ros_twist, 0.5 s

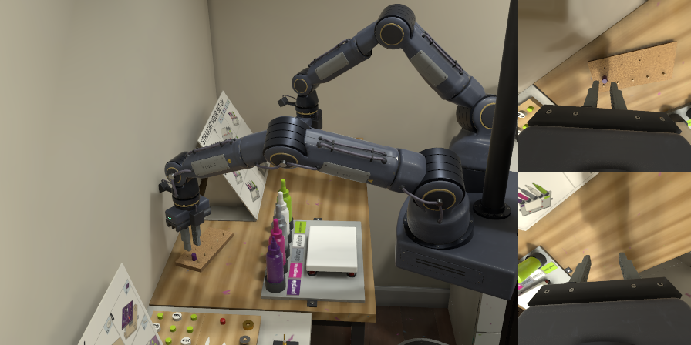R 542 -100 141, -1 0 -100, 0 -100 0, 52. L 631 382 65, 0 0 -100, -21 -98 -1, 20. Base. Camera -229 1335 951, 49 -73 -48, -85 -53 -6

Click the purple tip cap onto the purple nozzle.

right_twist: {linear: {x: 0.000, y: 0.000, z: 0.000}, angular: {x: 0.00, y: 0.00, z: 0.00}}
right_gripper: {position: 0.052}
left_twist: {linear: {x: -0.001, y: 0.000, z: -0.062}, angular: {x: -0.02, y: 0.01, z: 0.00}}
left_gripper: {position: 0.020}
cmd_vel: {linear: {x: 0.000, y: 0.000}, angular: {z: 0.000}}
